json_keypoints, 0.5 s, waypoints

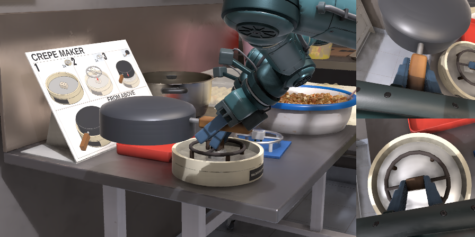R 495 -122 840, 47 -6 -88, -13 -99 0, 32. L 458 94 913, 74 -10 -67, -14 -99 0, 24. Base. Camera 178 1005 1171, 34 -91 -23, -94 -35 0
{"right": {"points": [438.4, -114.8, 945.2, 498.4, -96.4, 839.6, 491.7, -147.9, 839.6]}, "left": {"points": [370.0, 105.6, 993.5, 455.4, 71.9, 913.2, 461.5, 115.3, 913.4]}, "base": [0.0, 0.0, 0.000]}

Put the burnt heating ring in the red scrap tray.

{"right": {"points": [439.0, -114.6, 962.1, 496.9, -112.3, 856.5, 494.2, -132.3, 856.5]}, "left": {"points": [368.7, 105.8, 993.6, 457.2, 83.7, 915.0, 460.0, 103.5, 915.1]}, "base": [-0.1, 0.2, 0.000]}
